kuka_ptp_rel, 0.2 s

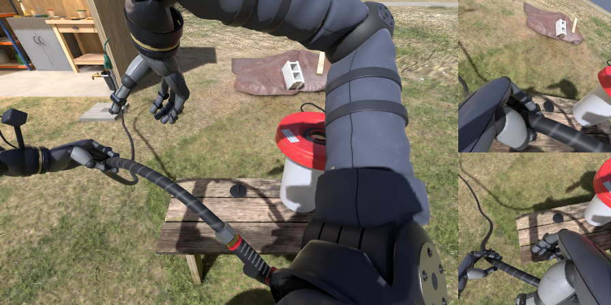R joints -42 130 82 116 -77 96 -26, 463 -175 1056, 38 53 -76, 27 -84 -46, 72, tips 15 3 124, 21 91 126, 4 90 125, -12 91 121, -27 92 108. L joints 80 15 -74 66 117 -53 27, 587 -122 880, -54 -65 -54, -81 56 14, 2, tips 1 -32 122, 21 -47 123, 3 -51 125, -11 -70 121, -21 -97 104. Torso joints 497. Head -45 39. Camera 113 -61 1220, 55 -55 -63, -70 -71 0

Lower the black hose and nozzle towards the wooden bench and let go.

R: PTP_REL {A1 0.06, A2 4.06, A3 -2.02, A4 -0.67, A5 1.80, A6 3.33, A7 0.49}
L: PTP_REL {A1 0.05, A2 0.02, A3 -0.03, A4 0.09, A5 -0.04, A6 0.04, A7 0.10}
L: GRIP(0.0)
